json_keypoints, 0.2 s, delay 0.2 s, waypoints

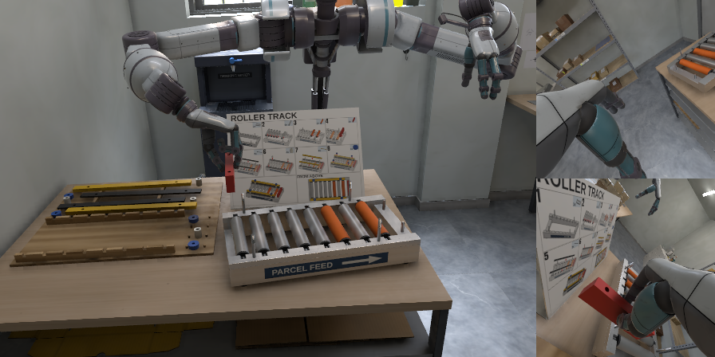R 672 -361 1039, 25 16 -95, -3 99 16, 5, tips 21 41 153, 23 78 154, 9 55 79. L 525 378 1180, 0 0 -100, -100 0 0, 119, tips 21 14 152, 30 -130 154, 6 -130 154. Base. Camera 1812 -272 1512, -91 1 -42, 4 100 -5
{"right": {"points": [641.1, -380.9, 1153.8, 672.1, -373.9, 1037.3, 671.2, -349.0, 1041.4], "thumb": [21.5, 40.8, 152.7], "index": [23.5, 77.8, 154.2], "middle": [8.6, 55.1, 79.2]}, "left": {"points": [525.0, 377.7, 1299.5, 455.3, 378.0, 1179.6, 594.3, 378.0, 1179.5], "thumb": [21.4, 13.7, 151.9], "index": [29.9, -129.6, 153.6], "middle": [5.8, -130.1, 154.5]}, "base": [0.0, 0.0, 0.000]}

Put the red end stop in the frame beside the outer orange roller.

{"right": {"points": [669.6, -283.4, 1155.9, 702.1, -275.4, 1040.3, 702.3, -255.6, 1043.4], "thumb": [23.2, 55.0, 148.4], "index": [25.4, 65.4, 150.8], "middle": [8.6, 55.1, 79.1]}, "left": {"points": [524.0, 378.1, 1299.4, 454.5, 378.0, 1179.4, 593.5, 378.1, 1179.4], "thumb": [21.3, 13.5, 151.9], "index": [30.0, -129.6, 153.6]}, "base": [-0.4, -0.6, 0.000]}
